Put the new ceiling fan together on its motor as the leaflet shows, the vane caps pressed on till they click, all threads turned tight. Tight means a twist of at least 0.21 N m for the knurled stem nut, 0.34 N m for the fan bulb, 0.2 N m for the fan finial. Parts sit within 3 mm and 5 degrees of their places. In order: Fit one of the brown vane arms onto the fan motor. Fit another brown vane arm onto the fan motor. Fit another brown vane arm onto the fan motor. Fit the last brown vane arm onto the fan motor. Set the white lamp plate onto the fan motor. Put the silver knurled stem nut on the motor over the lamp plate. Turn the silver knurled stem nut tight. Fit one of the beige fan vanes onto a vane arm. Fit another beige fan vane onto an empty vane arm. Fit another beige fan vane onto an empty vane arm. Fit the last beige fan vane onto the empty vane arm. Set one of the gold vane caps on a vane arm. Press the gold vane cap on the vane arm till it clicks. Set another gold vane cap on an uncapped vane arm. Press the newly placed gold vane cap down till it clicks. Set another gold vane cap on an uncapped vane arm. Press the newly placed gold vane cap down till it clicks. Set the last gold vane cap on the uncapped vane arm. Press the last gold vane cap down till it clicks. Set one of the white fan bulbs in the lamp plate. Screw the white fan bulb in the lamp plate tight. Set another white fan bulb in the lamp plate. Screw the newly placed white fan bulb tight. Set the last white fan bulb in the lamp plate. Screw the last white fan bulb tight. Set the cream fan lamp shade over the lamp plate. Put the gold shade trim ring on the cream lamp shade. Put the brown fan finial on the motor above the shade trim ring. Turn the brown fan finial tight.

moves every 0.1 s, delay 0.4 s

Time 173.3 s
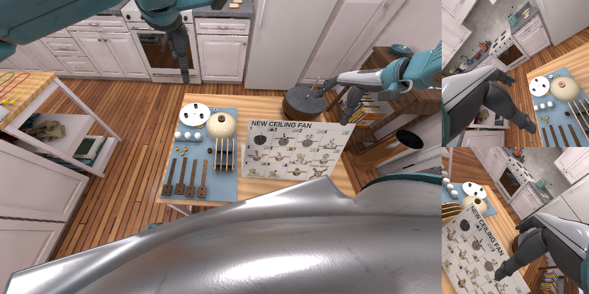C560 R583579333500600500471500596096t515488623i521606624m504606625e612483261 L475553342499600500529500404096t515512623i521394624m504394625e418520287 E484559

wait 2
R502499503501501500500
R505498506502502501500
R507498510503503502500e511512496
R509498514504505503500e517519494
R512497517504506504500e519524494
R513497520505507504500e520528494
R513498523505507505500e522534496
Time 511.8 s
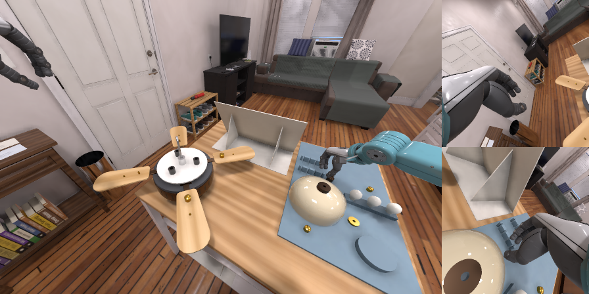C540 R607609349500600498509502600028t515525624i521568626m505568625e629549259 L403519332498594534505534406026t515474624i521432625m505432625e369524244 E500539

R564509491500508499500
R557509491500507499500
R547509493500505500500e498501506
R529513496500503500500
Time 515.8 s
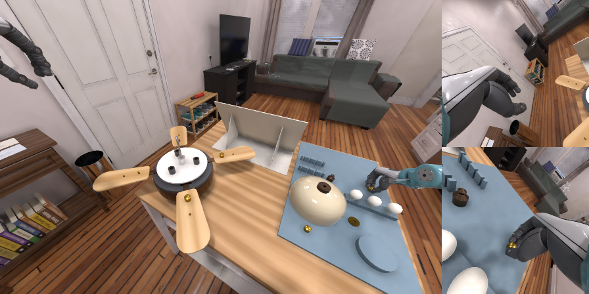C540 R656626343500600500529500596012t515532624i521559626m504559625e631553255 L403519332498594534505534406026t515474624i521432625m505432625e369524244 E500539

R454461487500482501500
R454461486499482500500
R454461487499482500500
R453462487500482501500
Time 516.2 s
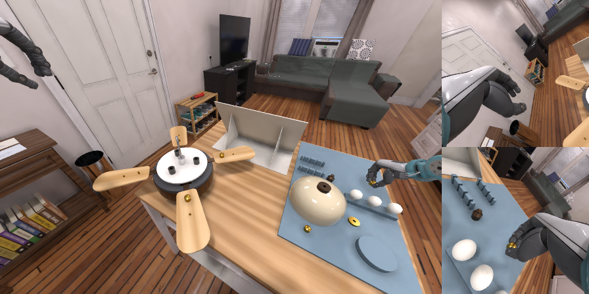C540 R645614340501600500516500599012t515532624i521559626m504559625e634548247 L403519332498594534505534406026t515474624i521432625m505432625e369524245 E500539

R450468486500482501500
R447474485499482501500
R444483484499481501500
R442491484500481501500
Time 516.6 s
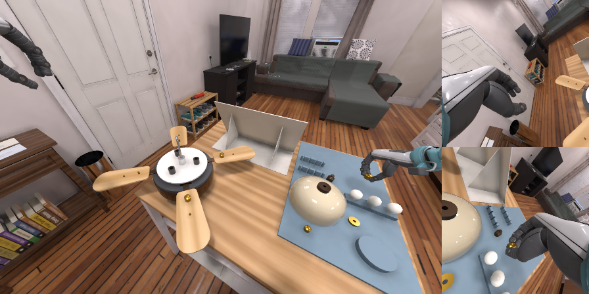C540 R626597334501600500490500600012t515532624i521559626m504559625e636543239 L403519332498594534505534406026t515474624i521432625m505432625e369524245 E500539

R441496484500482501500
R440499483499482501500
R440500483499482500500e498500518
R441501483500483500500
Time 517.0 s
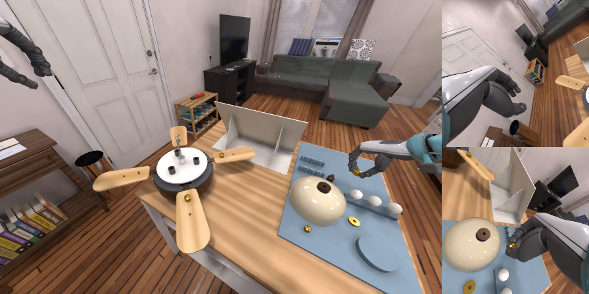C540 R601586327501600501461500592012t515532624i521559626m504559625e636542238 L403519332498594534505534406026t515474624i521432625m505432625e369524245 E500539

R441499484500483501500
R441500483500482501500
R441500483500482500500
R441500483500483500500e483502540
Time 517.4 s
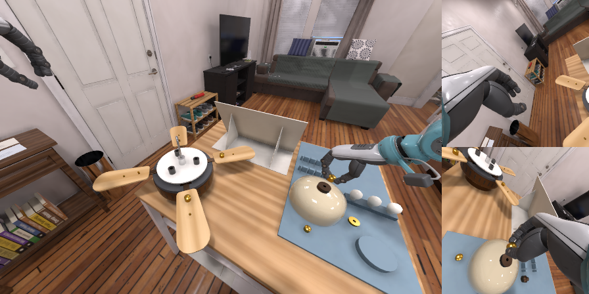C540 R579585320501600500441500581012t515532624i521559626m504559625e635542243 L403519332498594534505534406026t515474624i521432625m505432625e369524245 E500539

R441500484499483501500e479501543
R441500484499482501500e474501545
R442500484500482500500
R442499483501483500500
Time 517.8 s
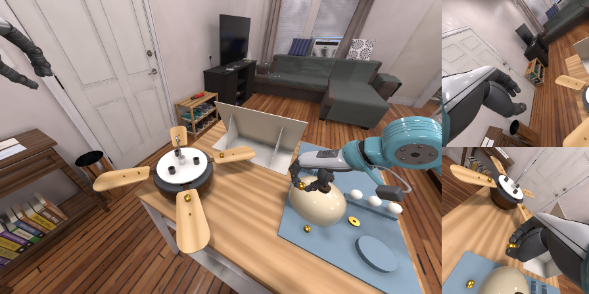C540 R551585312501600501420500561012t515532624i521559626m504559625e629544260 L403519332498594534505534406026t515474624i521432625m505432625e369524245 E500539

R441500483500483501500t501511497m500497500
R441500483500482501500
R441500483500482500500e447500537
R442500483500483500500e446498531
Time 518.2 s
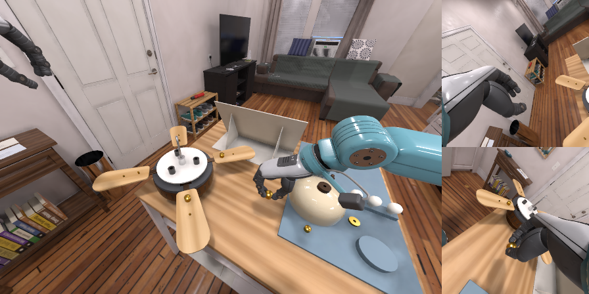C540 R526585305501600501407500538012t515532624i521559626m504559625e615544280 L403519332498594534505534406026t515474624i521432625m505432625e369524244 E500539

R444500484500484501500e446499525
R448500485500485501500
R461500489500488501500
R474499493500492501500
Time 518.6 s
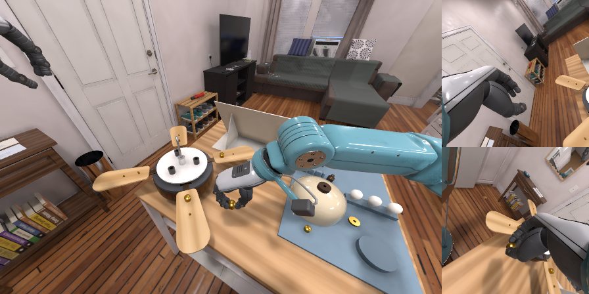C540 R504585298501600501401500516012t515532624i521559626m504560626e599545292 L403519332498594534505534406026t515474624i521432625m505432625e369524244 E500539

R488499496
R497500498500499500500
R500500500
hold
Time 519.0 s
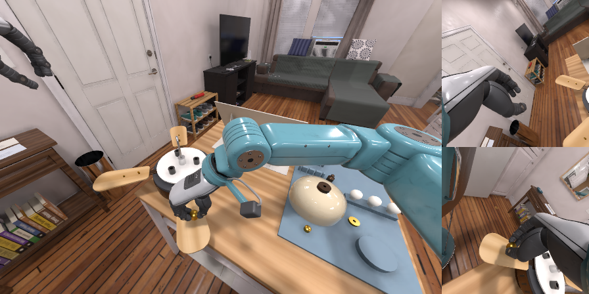C540 R481585291500600500400500493012t515532624i521559626m504560626e576545301 L403519332498594534505534406026t515474624i521432625m505432625e370524244 E500539

hold
B498507498
B496519493
B493532488
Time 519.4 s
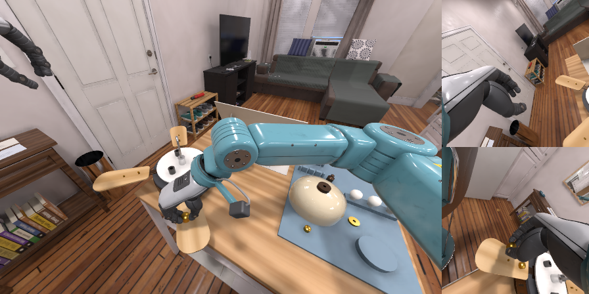C540 R479585291500600500400500491012t515532624i521559626m504560626e574545301 L403519332498594534505534406026t515474624i521432625m505432625e369524245 E500539

B490544485
B488552483
Rm500496498 B487557481
B487559479
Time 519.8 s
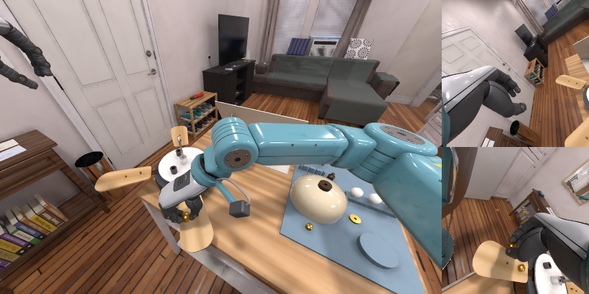C540 R479585291500600500400500491012t515532624i521559626m504560626e574545301 L403519332498594534505534406026t515474624i521432625m505432625e369524244 E500539

B487558480
B488553482
B490544484
B493534487
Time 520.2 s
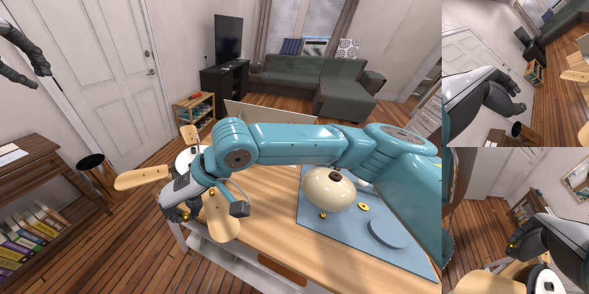C540 R479585291500600500400500491012t515532624i521559626m504559626e574545302 L403519332498594534505534406026t515474624i521432625m505432625e369524245 E500539

B495522492
B498510497
B505504498
B516507495
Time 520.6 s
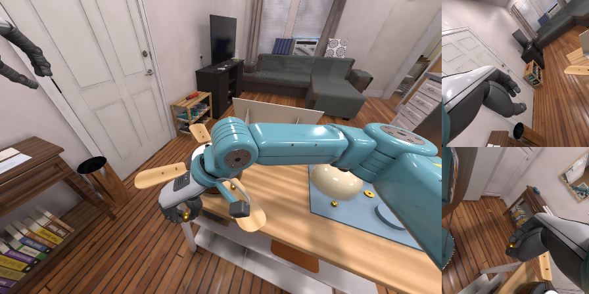C540 R479585291500600500400500491012t515532624i521559626m504559626e575545302 L403519332498594534505534406026t515474624i521432625m505432625e370524245 E500539

R500501502 B527514491
B537521487
B545527484
B551530482
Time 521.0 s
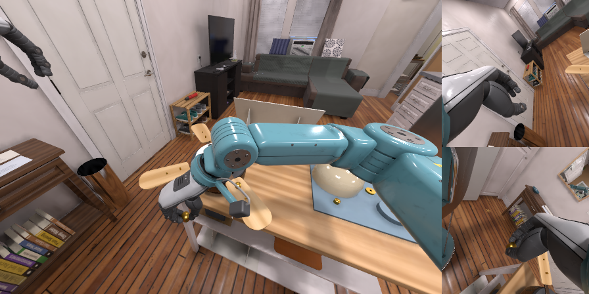C540 R479585291500600501400500491012t515532624i521559626m504559626e573545302 L403519332498594535505535406026t515474624i521432625m505432625e369524245 E500539

B553530481
B553530481
B550528482
B544525484
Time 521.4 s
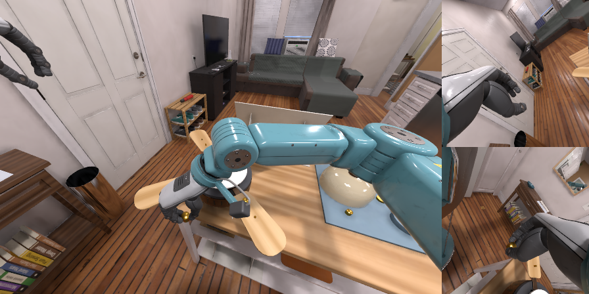C540 R479585291500600500400500491012t515532624i521559626m504559626e574545302 L403519332498594534505534406026t515474624i521432625m505432625e369524245 E500539

B536520487
B526515491
Rt500510497 B514508495
hold
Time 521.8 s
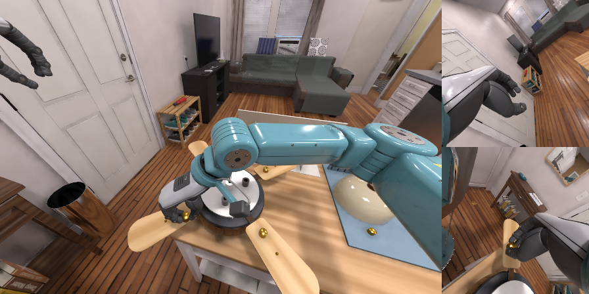C540 R479585291500600500400500491012t515532624i521559626m504559626e575545299 L403519332498594534505534406026t515474624i521432625m505432625e371524241 E500539

hold
hold
hold
hold
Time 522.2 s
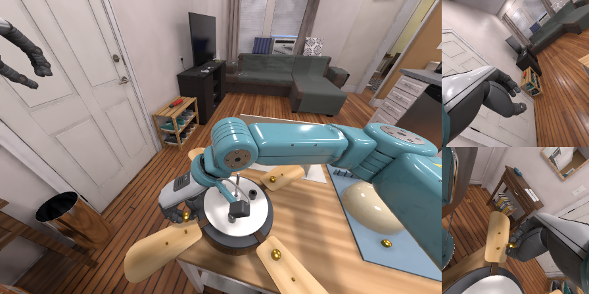C540 R479585291500600500400500491012t515532624i521559626m504559626e575545301 L403519332498594534505534406026t515474624i521432625m505432625e370524244 E500539

hold
hold
R496505498
R492511497
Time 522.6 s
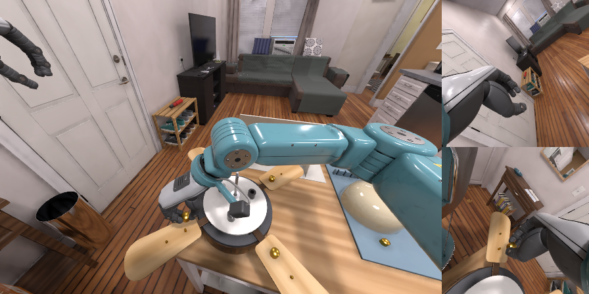C540 R479585291500600500400500491012t515532624i521559626m504560626e574545301 L403519332498594534505534406026t515474624i521432625m505432625e370524244 E500539

R493515498
R497515499
R500510500
hold
R500500500
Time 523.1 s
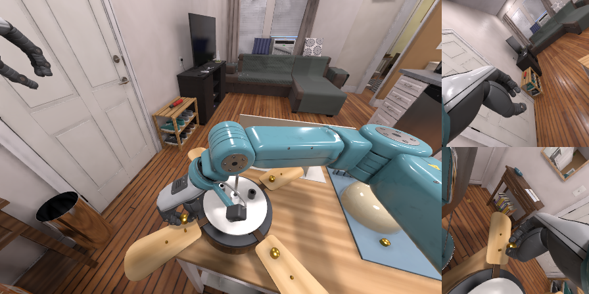C540 R478587290500600500400500491012t515532624i521559626m504560626e573546302 L403519332498594534505534406026t515474624i521432625m505432625e369524245 E500539

hold
hold
hold
hold
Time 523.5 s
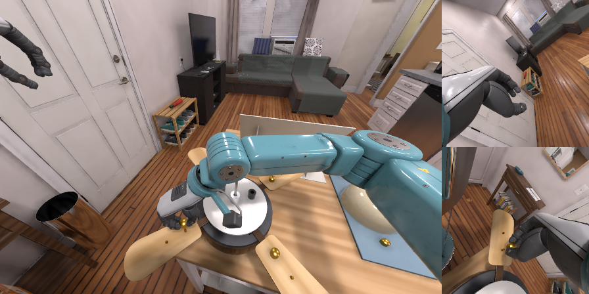C540 R477591290500600500400500491012t515532624i521559626m504560626e572549301 L403519332498594534505534406026t515474624i521432625m505432625e369524245 E500539

R500502499
R500504499
R499505499
R499505499
R499505499
R500505500
R500505500
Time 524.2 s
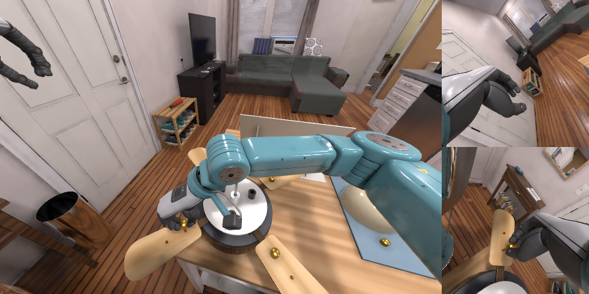C540 R477593290500600500400500491012t515532624i521559626m504560626e572550301 L403519332498594534505534406026t515474624i521432625m505432625e369524245 E500539

R500505500
R500505500
R500505500
R500506500
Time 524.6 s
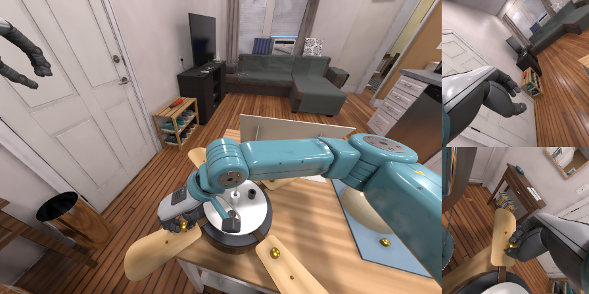C540 R477595289500600500400500491012t515532624i521559626m504560626e572551301 L403519332498594534505534406026t515474624i521432625m505432625e369524245 E500539

R500505500
R500505500
R500505500
R500505500
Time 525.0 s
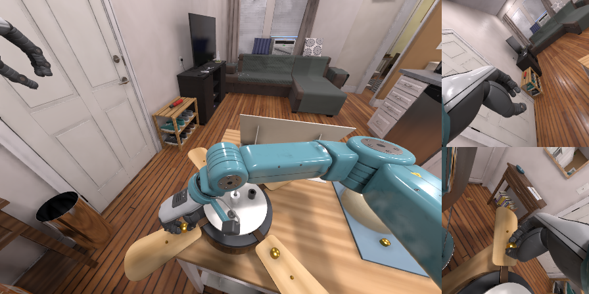C540 R477597289500600500400500491012t515532624i521559626m504560626e572552301 L403519332498594534505534406026t515474624i521432625m505432625e369524245 E500539

R500504500
hold
hold
hold
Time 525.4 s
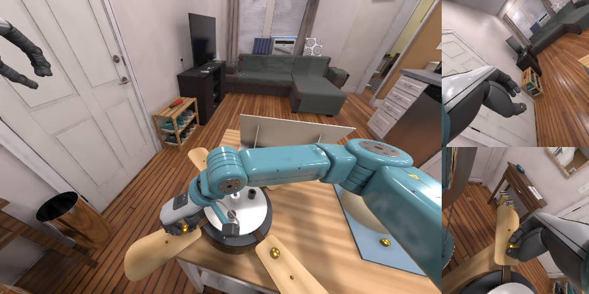C540 R477599289500600500400500491012t515532624i521558626m504559626e572554301 L403519332498594534505534406026t515474624i521432625m505432625e369524245 E500539

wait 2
Rt500505499i500497499m500498499
Rt501500500i500499500m500499500
Rt500499500i500501500m500501500
Rt500499500i500502500m500502500
Rt500498500i500503500m500503500
Rt500498500i500503500m500503500
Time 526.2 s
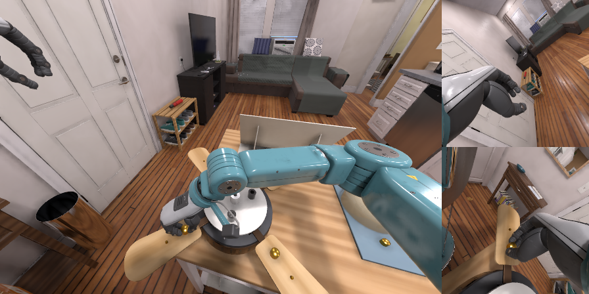C540 R477600289500600500400500491012t515532624i521559626m504559626e572554301 L403519332498594534505534406026t515474624i521432625m505432625e369524245 E500539

Rt500496500i500504500m500504500
Rt500498500i500504500m500504500
Rt500500499
Rt500501500
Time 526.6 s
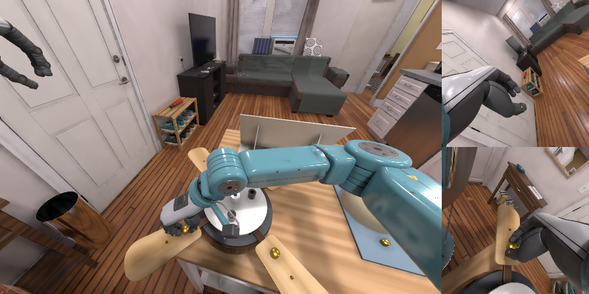C540 R477600289500600500400500491017t515529625i521561626m504562626e572554301 L403519332498594534505534406026t515474624i521432625m505432625e369524245 E500539

hold
R500496500
R501492500
R502491501
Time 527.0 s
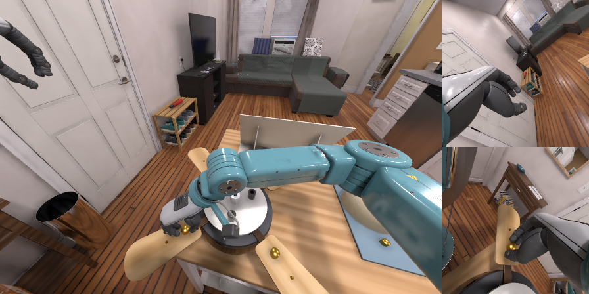C540 R477600289500600500400500491023t515528624i521565626m504566626e572554301 L403519332498594534505534406026t515474624i521432625m505432625e369524245 E500539

R502492502500500501500
R501495502
R501498501
hold
hold
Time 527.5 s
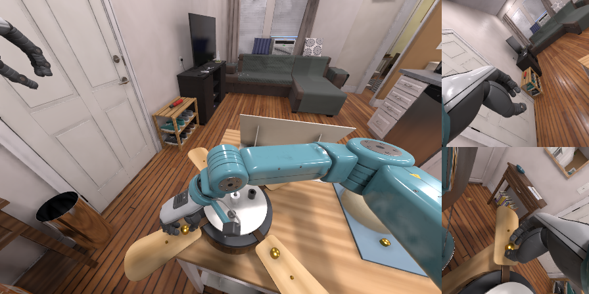C540 R477597290500600500400500491023t515528625i521566626m504566626e573552301 L403519332498594534505534406026t515474624i521432625m505432625e369524245 E500539

hold
Rt500506500i500493500m500494500
hold
Rt500506500i500493500m500494500
Rt500506499i500495499m500494499
Rt500503499i500496499m500498499
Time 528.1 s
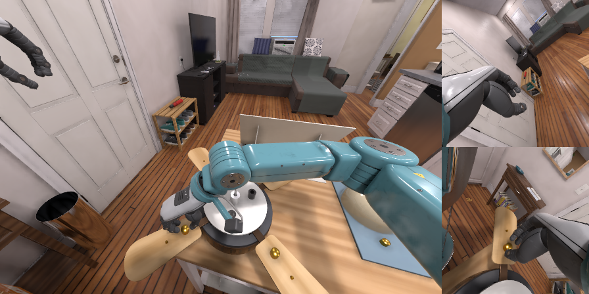C540 R477596290499600500400499491023t515528625i521565626m504566626e573552301 L403519332498594534505534406026t515474624i521432625m505432625e369524245 E500539

Rt502515495i499489496m501494498
R500503500t500501500i500499500m501500500
R500506500t501511496i500493497m500495498
R500507500t501513495i500491496m500495498
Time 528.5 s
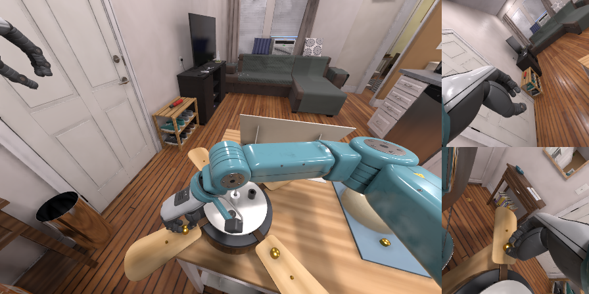C540 R477596290499600500400499491010t515534625i521558626m504559626e573552301 L403519332498594534505534406026t515474624i521432625m505432625e369524245 E500539

R500509500t502515494
R501511500t501507498i499496499m500499500
R501514500t501501499i499500500m500502501
R501515500t501499500i500501501m500503501
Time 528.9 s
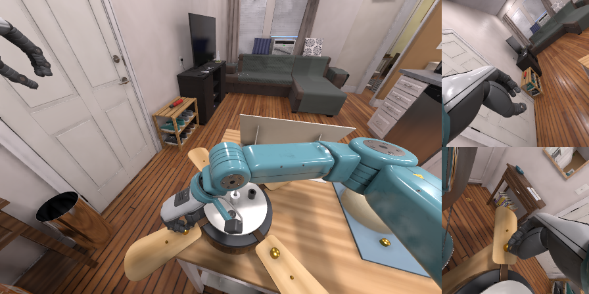C540 R477597290499600500400499491000t515541622i521551623m504555624e573553301 L403519332498594534505534406026t515474624i521432625m505432625e369524245 E500539

R502516501
R502516501m500503502
R503517501
hold
